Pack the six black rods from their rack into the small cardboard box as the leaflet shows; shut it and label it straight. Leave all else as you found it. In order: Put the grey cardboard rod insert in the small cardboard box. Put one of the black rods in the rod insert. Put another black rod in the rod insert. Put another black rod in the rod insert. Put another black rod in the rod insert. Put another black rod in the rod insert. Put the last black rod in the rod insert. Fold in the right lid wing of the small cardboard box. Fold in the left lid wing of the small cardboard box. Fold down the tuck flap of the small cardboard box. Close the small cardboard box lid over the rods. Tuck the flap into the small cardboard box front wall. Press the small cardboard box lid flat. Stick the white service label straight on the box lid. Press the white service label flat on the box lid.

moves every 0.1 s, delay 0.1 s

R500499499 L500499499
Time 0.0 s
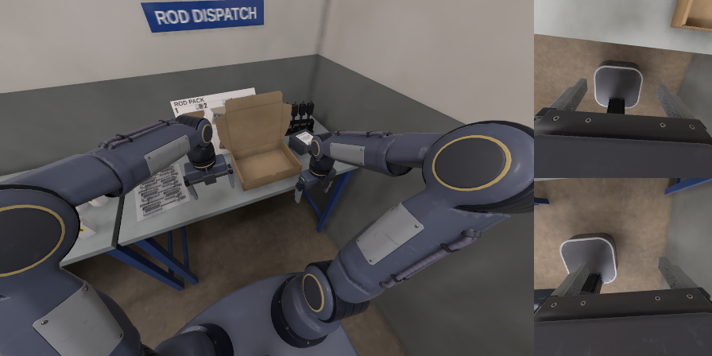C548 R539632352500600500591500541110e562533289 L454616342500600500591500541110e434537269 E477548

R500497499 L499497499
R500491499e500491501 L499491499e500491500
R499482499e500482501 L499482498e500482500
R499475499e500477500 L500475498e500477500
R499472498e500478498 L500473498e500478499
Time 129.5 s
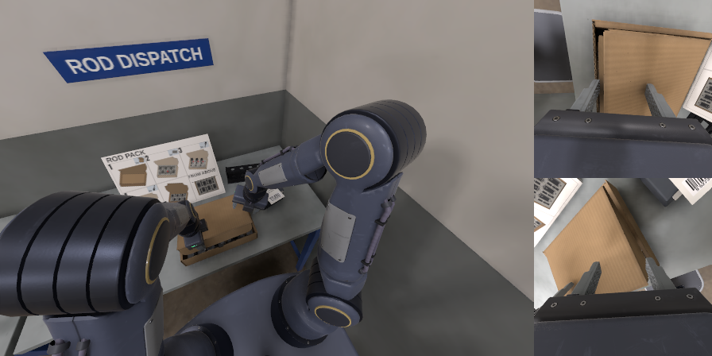C548 R476643344470594516595532492070e531531297 L436657320492598518461480590071e462537267 E477548

R500476499 L501515497
R500487499 L501510497499500499500
hold
L500501499
R500499499
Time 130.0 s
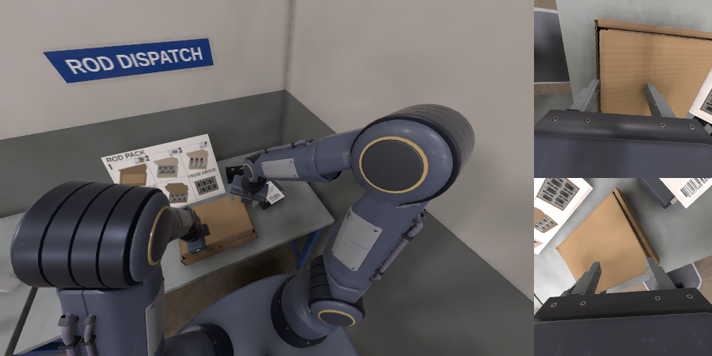C548 R476633344470594516595531492070e538530292 L437662319492598519461479590071e460539271 E477548

hold
L500502499494500498500
L500503498490501496500
L501505497487501495500
L501506497487500494500
L501509497486500494500
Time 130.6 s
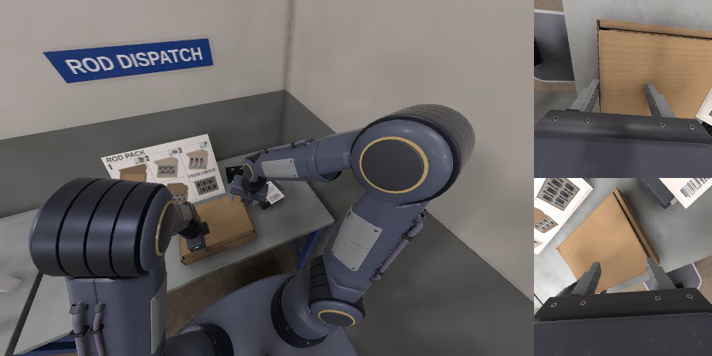C548 R476633344470594516595531492070e538530292 L437663319496599510461490591071e460541274 E477548

L501510496488500495500
L501507497492500497500
L501500497
L500486497
L497471498500500500483
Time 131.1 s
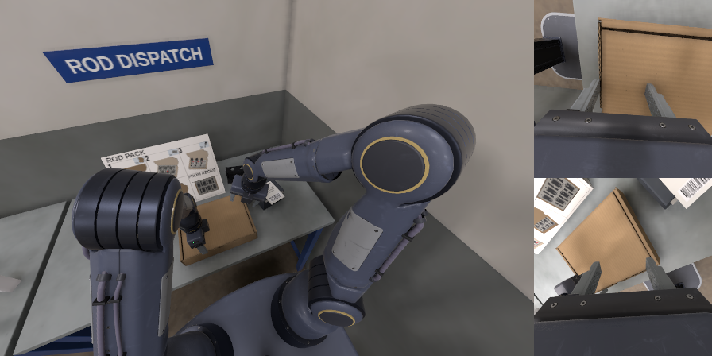C548 R476633344470594516595531492070e538530291 L437666318502600494460506592071e459545281 E477548

L483459500
L467457501501500501500
L452462502502500501500
L446469502502500501500
L443472502502500501500
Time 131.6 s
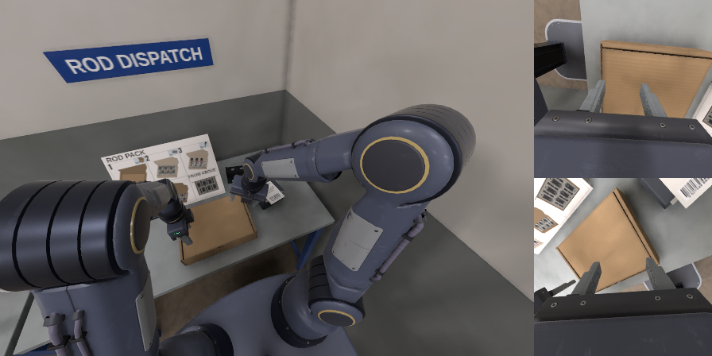C548 R476633344470594516595531492070e538530291 L425648319502600496460504592054e453537270 E477548

L445473502503500501500
L453476501503500501500
L465482500
L481490500
L494496500500500501500
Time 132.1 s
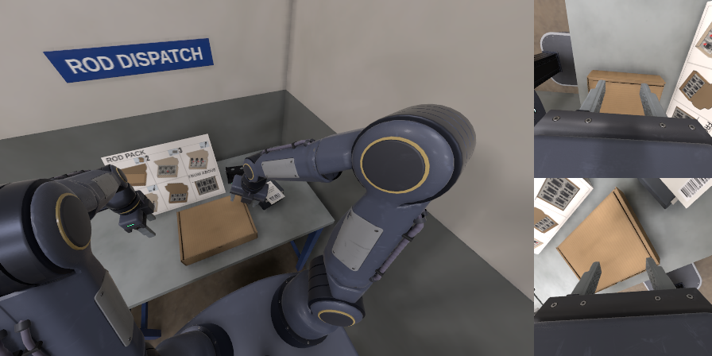C548 R476633344470594516595531492070e538530291 L400636319501600500460500592054e441535267 E477548

hold
L502500499
hold
B499500495
B496500486
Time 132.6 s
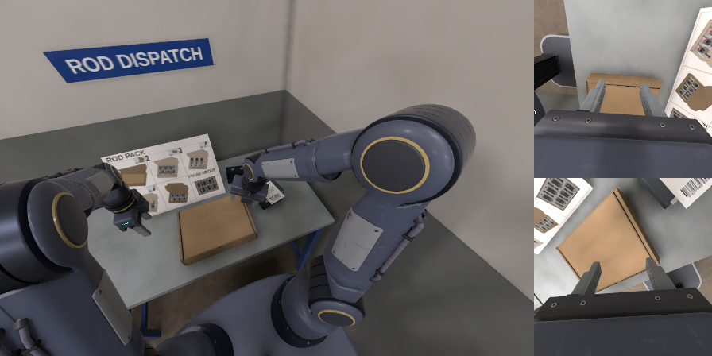C548 R476633344470594516595531492070e538530291 L399635319500600500460500592054e440536267 E477548

B493501476
B490501466
B488501456
B486502448
B484502440
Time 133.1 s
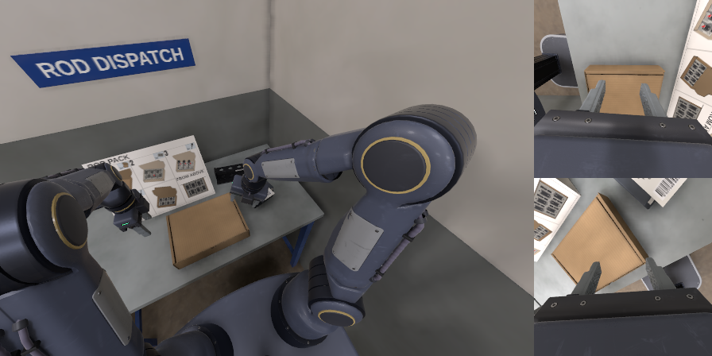C548 R476633344470594516595531492070e539530291 L399635319500600500460500592054e441535267 E477548

B482503432
B480503426
B478503420
B478503418
B477504414
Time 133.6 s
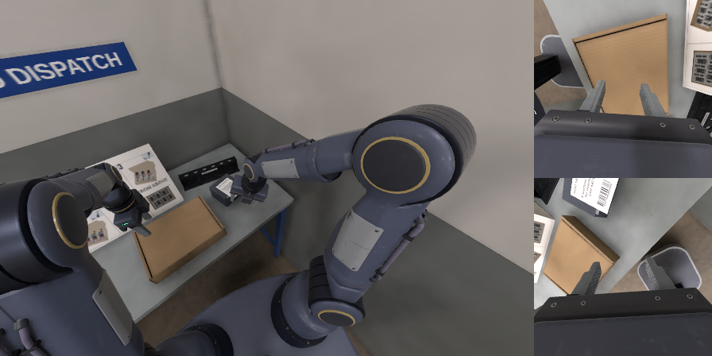C548 R476633344470594516595531492070e538530291 L399635319500600500460500592054e441535267 E477548

B477504414
B477503415
B478503417
B478503418
B479503422
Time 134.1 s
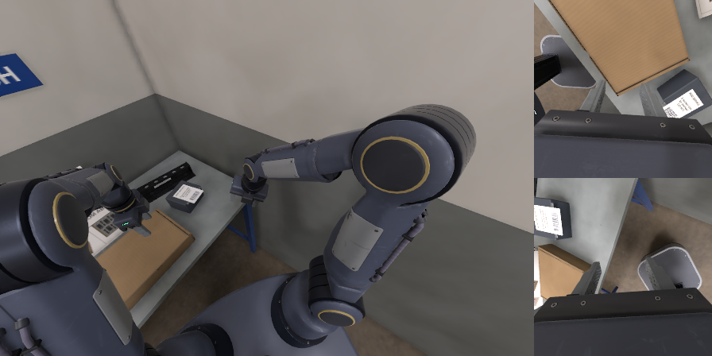C548 R476633344470594516595531492070e538530291 L399635319500600500460500592054e440536267 E477548

B480503427
B482503434
B485502443
B487501451
B489501460
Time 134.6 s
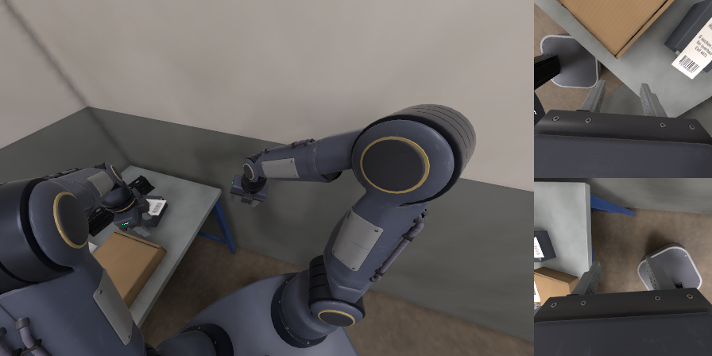C548 R476633344470594516595532492070e538530292 L399635319500600500460500592054e440536267 E477548

B491501469
L500499498 B495501480
B498500491
hold
hold
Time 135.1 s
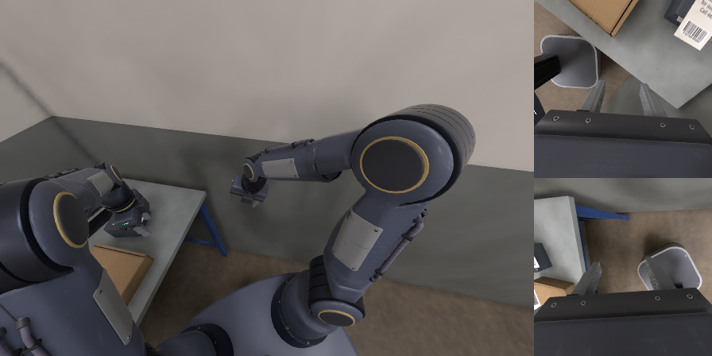C548 R476633344470594516595532492070e538530292 L398635319500600500460500592054e440536267 E477548

hold
hold
hold
hold
E504500
E522500
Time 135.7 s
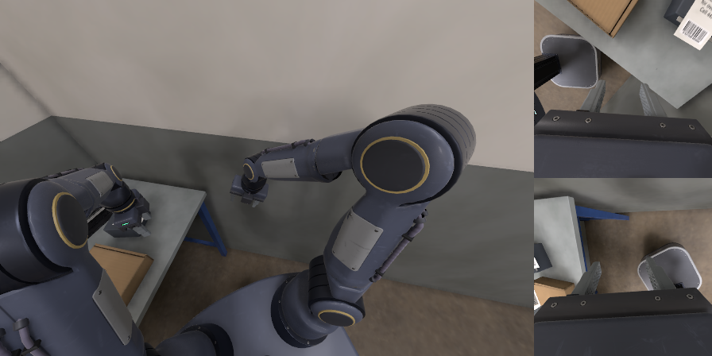C548 R476633344470594516595531492070e538530291 L399635319500600500460500592054e440536267 E477548

E550501
E585502
E617503
E642503
E655503
